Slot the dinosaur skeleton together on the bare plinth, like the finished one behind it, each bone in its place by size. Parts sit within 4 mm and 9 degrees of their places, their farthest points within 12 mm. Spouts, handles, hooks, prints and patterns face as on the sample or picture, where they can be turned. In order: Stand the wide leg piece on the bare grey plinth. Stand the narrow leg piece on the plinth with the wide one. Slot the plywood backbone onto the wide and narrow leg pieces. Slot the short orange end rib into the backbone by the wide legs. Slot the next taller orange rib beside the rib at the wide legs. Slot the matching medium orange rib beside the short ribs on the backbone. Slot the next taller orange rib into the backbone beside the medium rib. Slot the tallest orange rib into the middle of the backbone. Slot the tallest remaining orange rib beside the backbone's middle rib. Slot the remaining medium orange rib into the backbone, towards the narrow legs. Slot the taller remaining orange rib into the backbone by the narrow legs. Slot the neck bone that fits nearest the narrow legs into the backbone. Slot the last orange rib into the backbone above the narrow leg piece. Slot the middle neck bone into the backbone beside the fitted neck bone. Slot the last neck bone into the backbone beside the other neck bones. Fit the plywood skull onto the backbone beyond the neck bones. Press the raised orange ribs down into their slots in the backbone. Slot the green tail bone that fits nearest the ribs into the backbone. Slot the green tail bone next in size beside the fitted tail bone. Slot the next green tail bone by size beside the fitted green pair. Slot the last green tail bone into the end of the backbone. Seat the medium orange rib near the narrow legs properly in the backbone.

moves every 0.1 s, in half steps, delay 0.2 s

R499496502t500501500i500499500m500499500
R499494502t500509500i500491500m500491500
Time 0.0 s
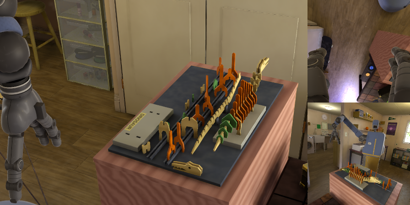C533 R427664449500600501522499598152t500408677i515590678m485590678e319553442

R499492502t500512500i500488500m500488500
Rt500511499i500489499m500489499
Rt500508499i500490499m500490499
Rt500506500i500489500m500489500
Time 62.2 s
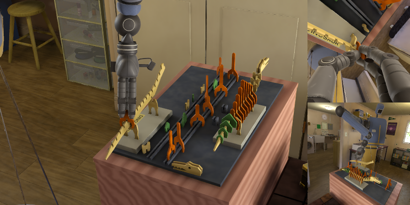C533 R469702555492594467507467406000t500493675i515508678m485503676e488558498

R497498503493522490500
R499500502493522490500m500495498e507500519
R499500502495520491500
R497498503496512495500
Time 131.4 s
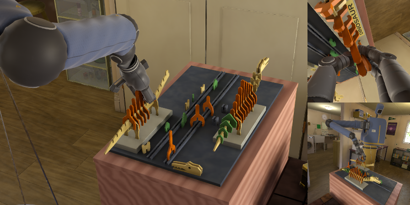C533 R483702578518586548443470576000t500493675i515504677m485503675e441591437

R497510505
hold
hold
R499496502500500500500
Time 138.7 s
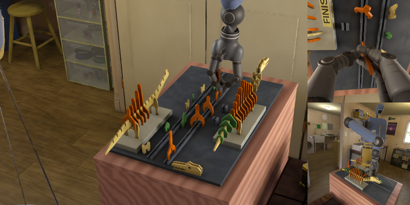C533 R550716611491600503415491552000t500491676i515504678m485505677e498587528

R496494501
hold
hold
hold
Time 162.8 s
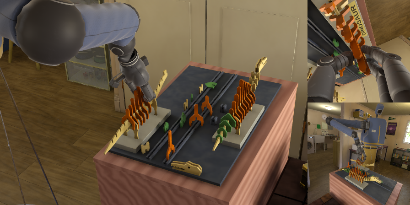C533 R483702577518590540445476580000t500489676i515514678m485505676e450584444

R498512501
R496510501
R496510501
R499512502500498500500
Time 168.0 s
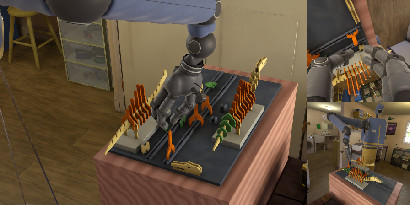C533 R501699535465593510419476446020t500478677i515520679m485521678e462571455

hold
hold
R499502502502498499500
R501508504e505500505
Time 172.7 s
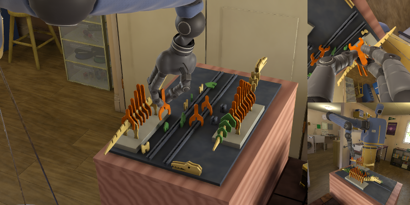C533 R498679548473594523404477483000t500488676i515514679m485505675e453568448

R474460561503560503500e473510478
R475476565502562501500e478514479
R475490565502562501500e486516485
R474498563502562501500e490514488
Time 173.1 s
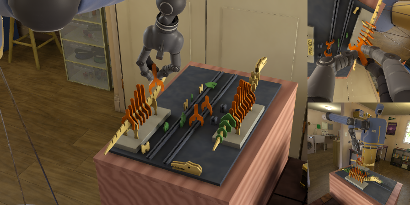C533 R493670562485593533407475528000t500488676i515514679m485505675e448568443

R476500563504560501500e497512497
R477506558504556501500
R478516554502550501500
R481536543502540499500
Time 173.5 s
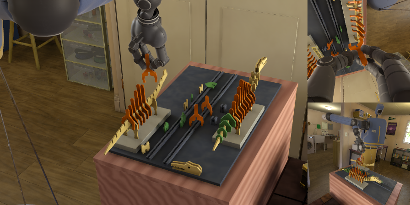C533 R488671575500593537429474565000t500488676i515514679m485505675e450570444

R490552530502528499500t500506498i500488495
R492570515502516499500e513526511
R494580508e510530507
R497574503500502500500
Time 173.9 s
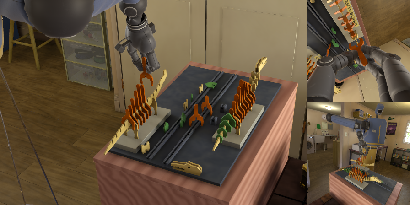C533 R486682582508593537446473580000t500488676i515513679m485505675e455574449

R498562499
R498540501
R496522501
R496508501
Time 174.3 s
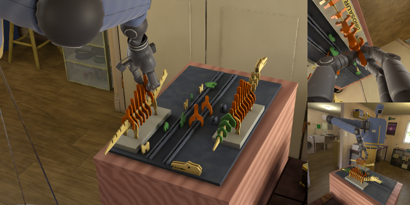C533 R486696582508593537447473580000t500488676i515513679m485505675e458580451

R496502501
hold
hold
hold
R499502502496504499500
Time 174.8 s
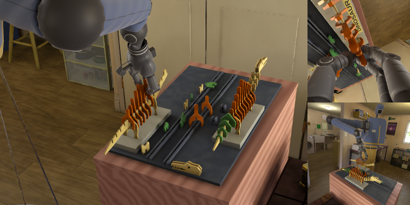C533 R486697582509593537447473580000t500488676i515513679m485505675e458581451

R499506502494508500500
R499508502
R496508501496502501500
R496508501498500501500
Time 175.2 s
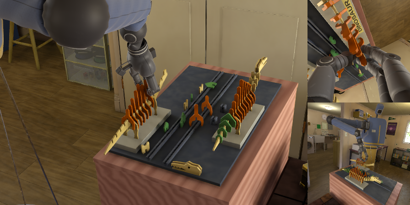C533 R486699582510594534449475583000t500488676i515513679m485505675e460581453

R498510501
R498512501
R498512501
R499512502
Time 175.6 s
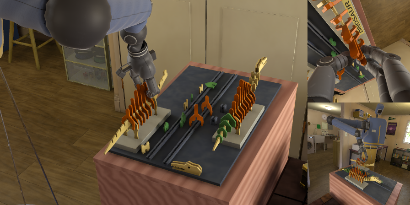C533 R486701582509594533450476583000t500488676i515513679m485505675e461582454

R499512502
R499512502
R497514503
R497516503500498500500
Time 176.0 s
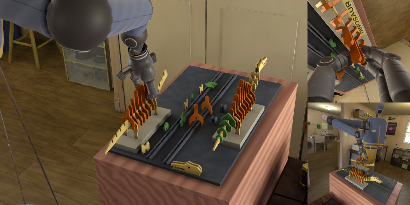C533 R486703582510594533449476583000t500488676i515513678m485505675e461583454

R499496502500500500500
hold
hold
hold
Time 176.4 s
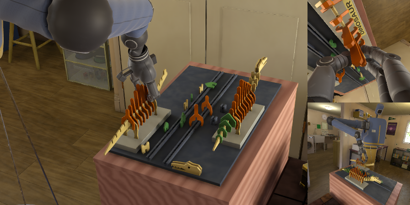C533 R486703582509594533450476583000t500488677i515513678m485505675e461583454

hold
hold
R497500505496500499500
R498504507494500500500
R498506507492498500500
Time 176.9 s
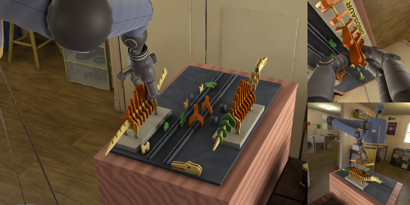C533 R486703582510594532449477583000t500487677i515513678m485505675e462583455

R497506505494498500500
R497504505494500500500
R497504503496500499500
hold
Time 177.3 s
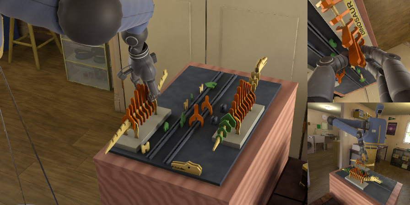C533 R486705583510596527449481584000t500488677i515513678m485505675e466582459

R496502501
hold
hold
R497500503t500504499i500494498
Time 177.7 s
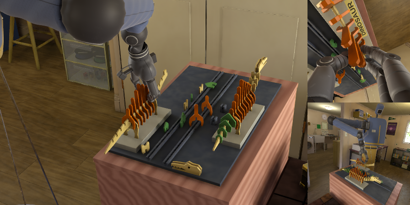C533 R486705583510596527449482584000t500488677i515513678m485505675e467582460

R497498503t500501500i500499500
Rt500498500i500502500m500502500
R496498501t500497500i500503500m500503500
Rt500496499i500503499m500505500
R496496501t500496500i500504500m500507501
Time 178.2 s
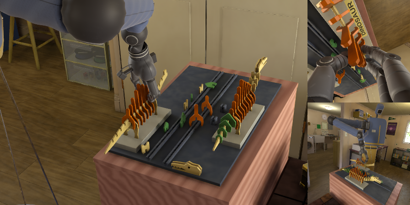C533 R486705583510596527449482584002t500486677i515515679m485506675e467582460

R499490502i500502500m500508502
R499480502t500496500i500503500m500509502
R496464501t500496500i500503500m500508502
R498450501e492474492
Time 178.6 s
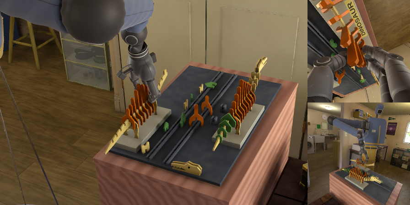C533 R486704583510596527448482584011t500482677i515518678m485513677e466582460

R506440500500496500500
R518436497500492500500
R537444492500484500500m500501500
R557460488502474499500
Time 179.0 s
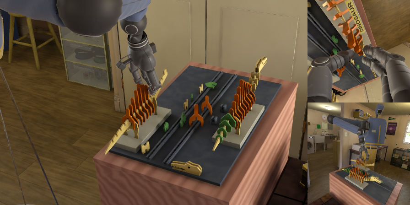C533 R487693583509596527447482583019t500478677i515521678m485520678e464576458

R582478483504464501500e492488492
R598492479504458501500
R600508478504456501500
R592524480504458501500
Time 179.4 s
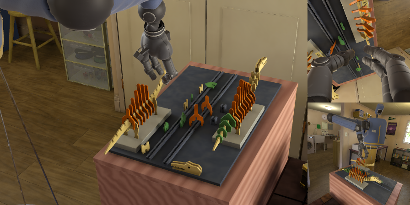C533 R503686580503595531430480568020t500478677i515521678m485520678e463572457

R576538483504466499500e527510530
R556552486503476497500e525516530
R531556493501486498500e521520521
R512548497499492498500
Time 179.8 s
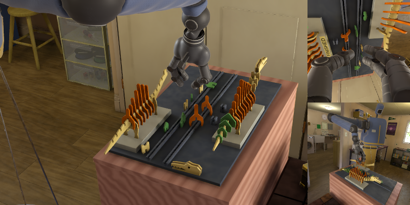C533 R522693575492594534413477544020t500478677i515521678m485520678e469575463

R502534499499498498500
R498520501
hold
R497498503
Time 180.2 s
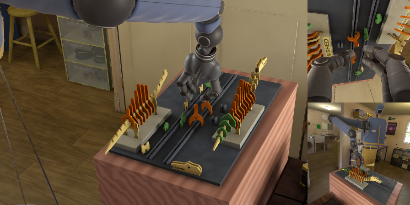C533 R525703574490594534411476540020t500478677i515521678m485520678e471578466

R497498503
hold
hold
R498502501
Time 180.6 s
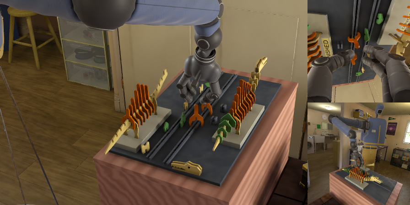C533 R525704575491594534411477540020t500478677i515521678m485520678e471578466

R498508501
R499520502
R499530502
R498536501
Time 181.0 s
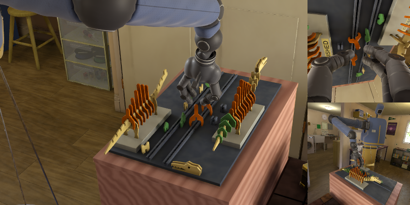C533 R525706575491594534411477540020t500478677i515521678m485520678e472580466

R499534502
R497524503
R496512501
hold
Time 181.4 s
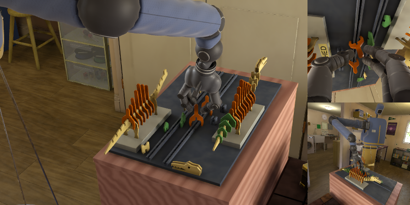C533 R525714575490594534411477540020t500478677i515521678m485520678e473583468

R498500501
hold
hold
hold
R496496501t500504500i500495500m500496500
